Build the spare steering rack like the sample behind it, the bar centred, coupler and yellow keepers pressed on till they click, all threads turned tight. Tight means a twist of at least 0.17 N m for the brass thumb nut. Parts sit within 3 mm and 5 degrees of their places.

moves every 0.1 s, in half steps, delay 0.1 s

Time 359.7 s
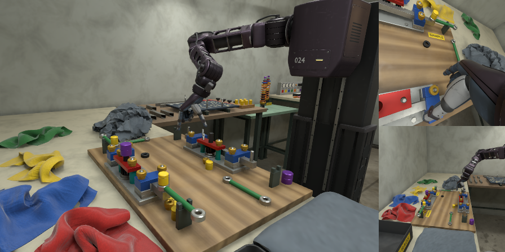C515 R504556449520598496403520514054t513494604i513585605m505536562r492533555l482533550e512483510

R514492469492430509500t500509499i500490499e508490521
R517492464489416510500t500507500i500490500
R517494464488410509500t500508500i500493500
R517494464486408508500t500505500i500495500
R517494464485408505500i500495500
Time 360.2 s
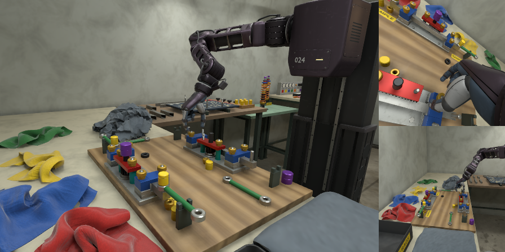C515 R507554442514599500411513457027t513512604i513567605m505536562r492533555l483533550e513480514

R517494464483408501500t500499500i500499500e504482509
R516496463485408498500t500504500i500495500l500500499
R514494466486418496500t500499500i500499500l499500500
R509494470488436497500t500506499i500493499l500500499
R506496478490450496500t500501500i499500500l500500501
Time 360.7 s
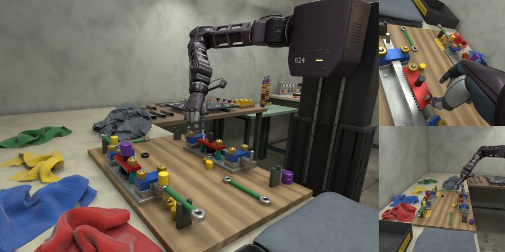C515 R511553433514599499467504406020t513516604i513562605m505536562r492533555l482533550e513475513

R505498480492452498500
R505496477493446496500
R512496472493438493500t500499500i500501500e503574499
R515494472492430490500
R514494469490422489500
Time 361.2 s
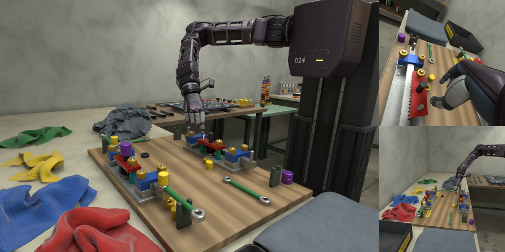C515 R512553427519598500512497401019t513517604i512562605m505536562r492533555l482533551e509475505

R517498461491414488500
R517518461494416487500
R513540468497430489500
R509564482498456492500e502546419
R506574494499482497500e508542449
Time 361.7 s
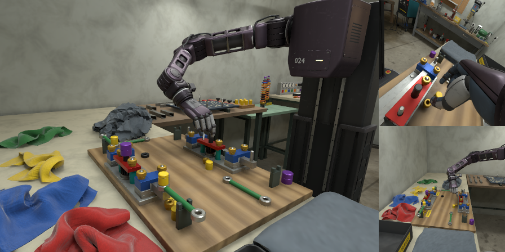C515 R516557419527596510572487432020t513517604i513562605m505536562r492533555l482533551e506491482

R503568502
R502552501
R503528499
hold
hold
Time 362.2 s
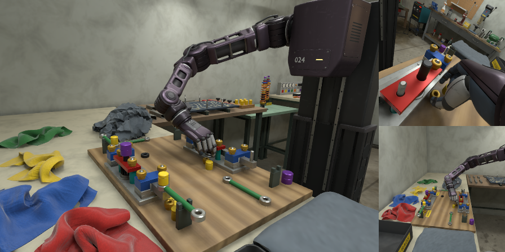C515 R516570419527596511575486435020t513517604i513562605m505536562r492533555l482533551e508497478

R502498501
hold
hold
R500516500
R498528499
R498524499500498500500
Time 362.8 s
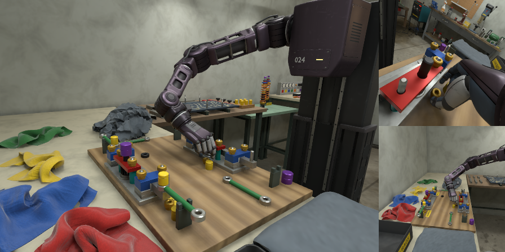C515 R516572419527596511574487435020t513517604i513562605m505536562r492533555l482533551e508498478

R501510498
hold
hold
hold
Rt500504500i500495500
hold
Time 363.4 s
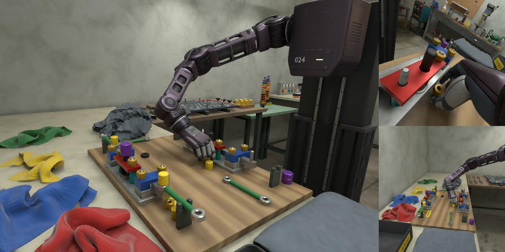C515 R516574419527596511575487435020t513517604i513562605m505536562r492533555l482533551e509500476

Rt500504500i500495500
Rt500504500i500495500
Ri500495500
Rt500503500i500495500
Rt500504500i501495500
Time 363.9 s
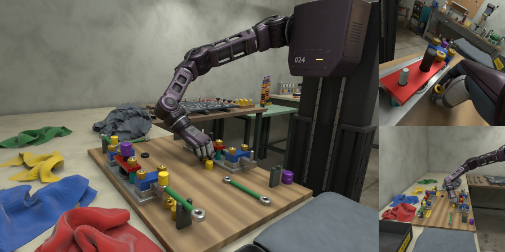C515 R516574419527596511575487435010t513522604i513555606m505536562r492533555l482533551e509500476

Rt500503500i500496499l500500499
Rt500508498i501491497m500500498r500501498l500500498
Rt501514496i502486495m500500497r500500497l501500498
R503488499t501515495l501500498
R503466499t502516495i503486495m500500497r500500498l501501498
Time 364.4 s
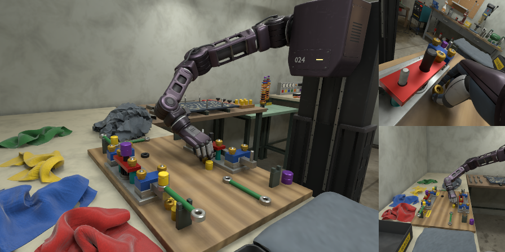C515 R516574419527596511575487435008t512523604i513552605m505536560r492534553l482533549e509500476

R501442498r500500498l501500498
R503422499i502485495m500500497r500500498l500500498e484450526
R502420501r500500498l500500498e485448524
R503432499
R503458499m500500498r500500498l500500498
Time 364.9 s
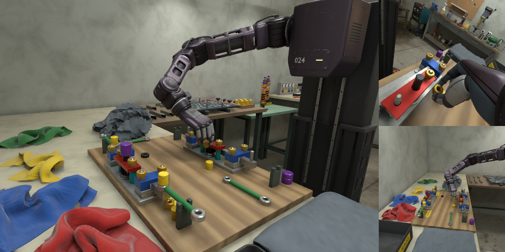C515 R516559419526596511575487435008t513524604i513552605m505536556r492533550l482533546e507491481

R503482499
hold
R503498499m500501498r500501499l500501499
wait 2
B499496503
Rr499501499l500501499 B497489508
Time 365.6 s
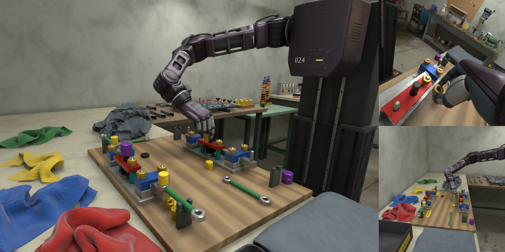C515 R516555419527596511575487435008t513524604i513552605m505537553r492534548l482534544e506488483

B495481513
B493474518
B492466523
B490459528
B489454531
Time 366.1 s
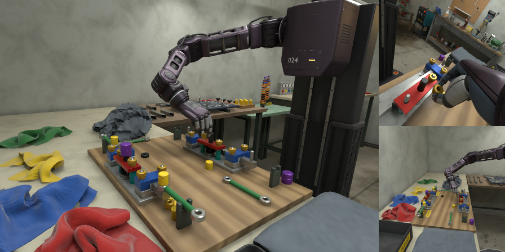C515 R514555424526596513578487439008t513524604i513552605m505537553r491535547l482535543e500488487

B488448535
B487444538
B487441541
B486439543
B486437543
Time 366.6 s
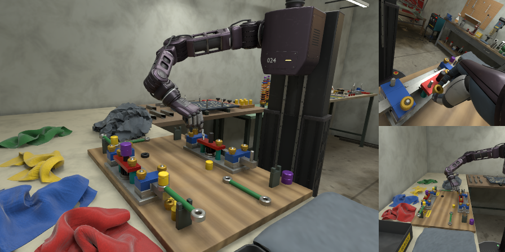C515 R507555436524596516586487450008t513524604i513552605m505537553r491535547l482535543e485488497

B486436544
B486437543
B486438543
B486441541
B487444538
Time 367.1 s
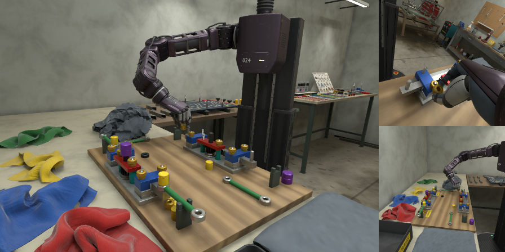C515 R496555450521596520593487465008t513524604i513552605m505537553r491535547l482535543e465488506

B488447536
B489453532
B490459528
B492466524
B494473519
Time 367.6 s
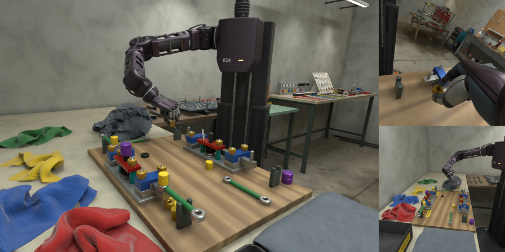C515 R486555459519596522596486477008t513524604i513552605m505537553r491535547l482535543e449488511

B495481514
B496488508
hold
hold
hold
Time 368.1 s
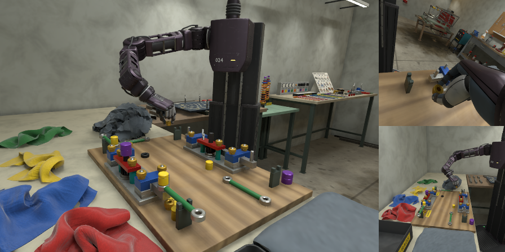C515 R483555462518596523597487482008t513524604i513552605m505537553r491535547l482535543e443488512

hold
hold
hold
hold
hold
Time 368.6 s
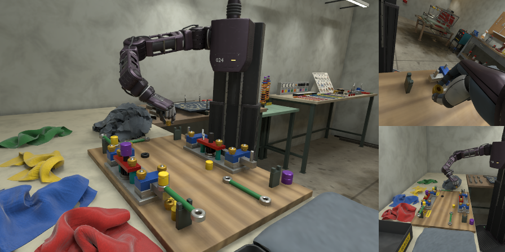C515 R483555462518596523597487481008t513524604i513552605m505537553r491535547l482535543e443488512

R525492497500510500500
R552486492500524500500
R584484486500540500500
R605488482500550500500e498482496
R617488480500556500500
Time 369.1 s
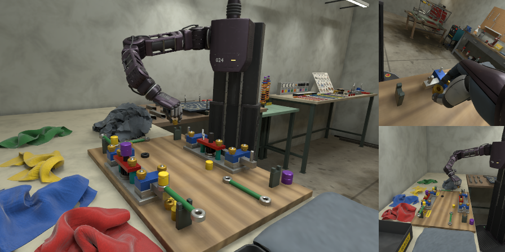C515 R491553460520596521594487468008t513524604i513552605m505537553r491535547l482535543e442488513

R616490482501554498500
R587502488499540497500
R551518494499524497500
R521518496
hold
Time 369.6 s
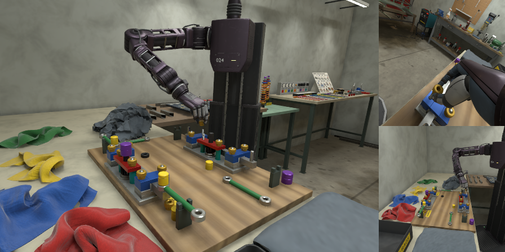C515 R514553456527595512575487436008t513524604i513552605m505537553r491535547l482535543e445481506

hold
hold
R503504502
R503508502
R502508501
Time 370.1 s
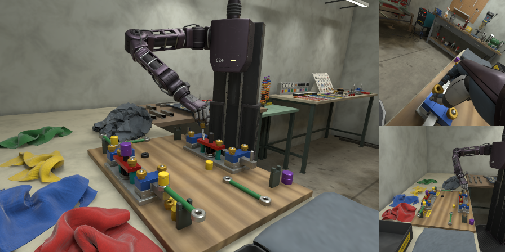C515 R515555456528595512575486435008t513524604i513552605m505537553r491535547l482535543e445482505

R503506499
R503506499
R503506499
R502506501
R502506501
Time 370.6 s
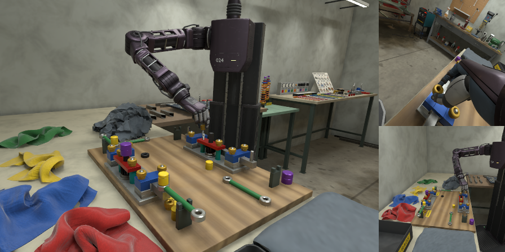C515 R515557456528595512575486435008t513524604i513552605m505537553r491535547l482535543e446484505

hold
hold
hold
hold
Re496520514
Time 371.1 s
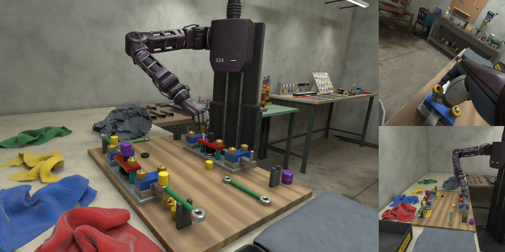C515 R515558456528595512575486435008t513524604i513552605m505537553r491535547l482535543e446484505

Re494540525
Re494554534
Re498558534
Re502560534
Re505558534
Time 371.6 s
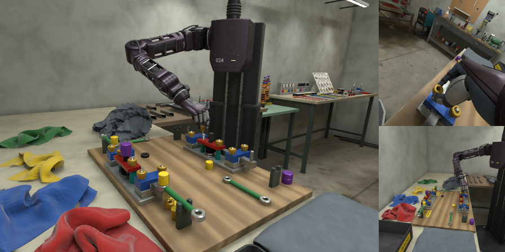C515 R515558456528595512575486435008t513524604i513552605m505537553r491535547l482535543e445493510

Re511562532
Re515564533
Re521564531
Re524564529
Re531562526
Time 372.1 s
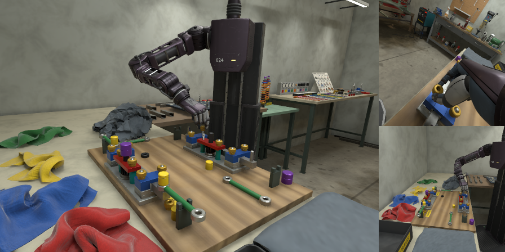C515 R515558456528595512575486435008t513524604i513552605m505537553r491535547l482535543e448509518

Re536562525
Re540562522
R502506501e532546517
R502512501
R503514499
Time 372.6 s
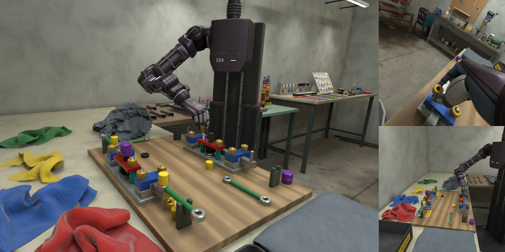C515 R515558456528595512575486435008t513524604i513552605m505537553r491535547l482535543e456523524

R503512499500502500500
R502508501500528500500
R501504503500560500500
R503502507500582500500
R503502507500590500500e541552572
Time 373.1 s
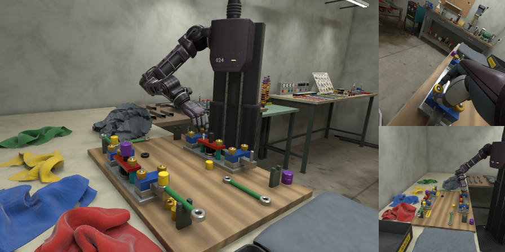C515 R515560456530595505556487418008t513524604i513553605m505537553r491535547l482535543e457527532

R504502505498590499500t503514496r500501500
R505502503498590499500
R505500503498592499500
R505500503498590499500e637570537
R503500502500566500500
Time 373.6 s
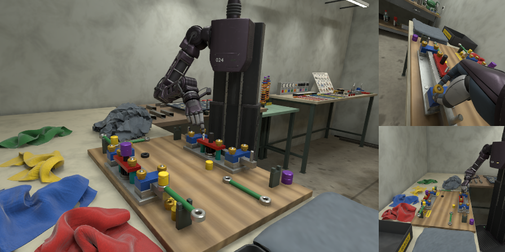C515 R515560456527595484492486401008t512525604i513553606m505537553r491536547l482535543e473540543

hold
hold
hold
Rt502509498i501491497
Rt500502500i500498500
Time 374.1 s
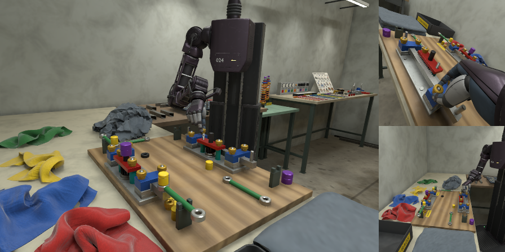C515 R515560456521595477464486408008t513524604i513553606m505537553r491536547l482535543e487546546

Rt499498500i500502500
Rt500496500i500504500
Rt500496500
hold
Rt500499500i500503500m500499504r500499503l500499501
Ri500502500m500499506l500498505
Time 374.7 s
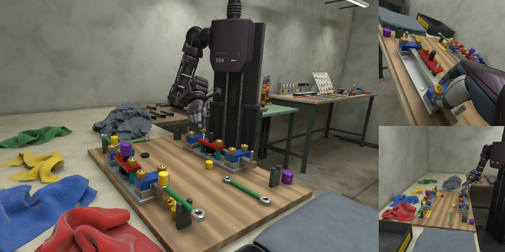C515 R515560456521595477464486408015t512520604i513557606m505537553r491536547l482535543e487546546

Rm500499507r500498504l500499503
Rm500500505r500499504l500500502
R502494501m500501503r500499504l501500501
R502476501m500500502r500500504
R503466499m500500501r500500502l500500501
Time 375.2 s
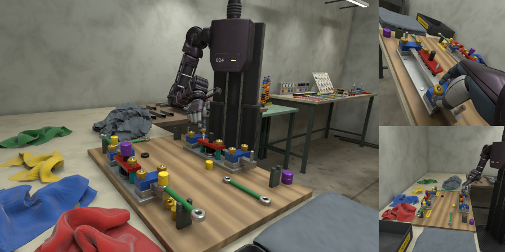C515 R515559457521595477464486408015t512520604i513559606m505536561r492534554l482533547e487546545

R503476499m500500501r500500501l500500501
Rl500500501
Rl500500501
R501500498l500500501
Rl500500501
hold
Rl501500501
R502500497
hold
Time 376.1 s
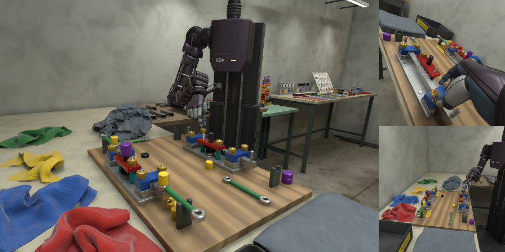C515 R515556457521595477464486408015t512520604i513559606m506536562r492534555l482533549e487546544

Rl500500501
R501500498
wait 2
Rt500498500i500503500m500500502
Rt500490502i501512502m499502515
Rt500479502i504522501m498518534
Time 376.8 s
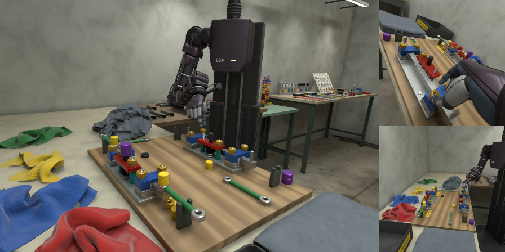C515 R515556456521595477464486408017t512519604i513561606m505536564r492534555l482533550e487546543

Rt500474499i504523499m497542539
Rt501480497i506517497m501549527
Rm502534509
Rm502518500
hold
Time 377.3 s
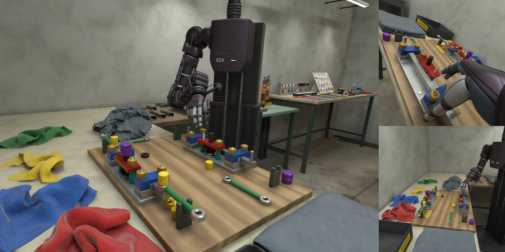C515 R515556456521595477464486408080t513491604i519588605m505584606r492534555l482533550e487546543

hold
R501486498502484501500t500514501i500489501m500488500
R501476498503466502500t500516501i500488501
R500478496506440506500i500488500m500488500e410458466
R501492494507420507500t500510500i500490500m500488500e381432457
